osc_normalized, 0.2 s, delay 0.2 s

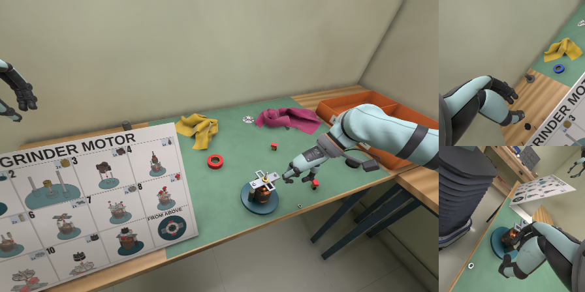R 447 -255 95, -3 -1 -100, -2 100 -1, 13, tips 14 21 91, 14 57 91, 5 36 62. L 483 307 327, 0 0 -100, -99 -12 0, 23, tips 13 -22 104, 20 -57 105, 5 -57 106. Base. Camera 175 -9 507, 72 -8 -69, -10 -100 2

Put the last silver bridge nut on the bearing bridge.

[-0.030, -0.042, -0.093, 0.006, -0.011, 0.074, 0.70, 0.000, 0.000, 0.000, 0.000, 0.000, 0.000, 0.000, 0.000, 0.000, -0.001, -0.003, 0.001, 0.000, 0.000, 0.000, 0.44, 0.000, 0.000, 0.000, 0.000, 0.000, 0.000, 0.000, 0.000, 0.000, 0.000, 0.000, 0.000]
